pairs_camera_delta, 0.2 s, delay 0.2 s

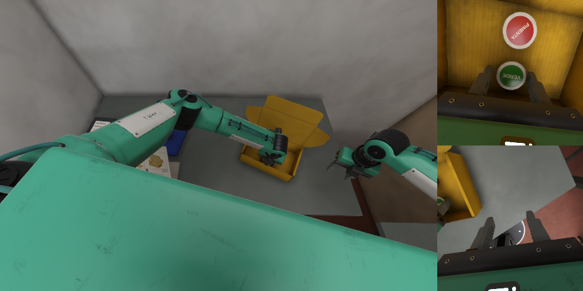R 442 100 653, 0 48 88, 87 43 -23, 55. L 239 67 857, 9 33 94, 88 41 -23, 59. Base. Camera 817, 0 -49 -87

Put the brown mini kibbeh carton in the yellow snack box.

R: position x=+0 y=+0 z=+0 | L: position x=-28 y=-54 z=-64 rotation rx=+0.0 ry=+0.1 rz=+0.0 | base forward=+0 left=+0 turn_left=+0.0
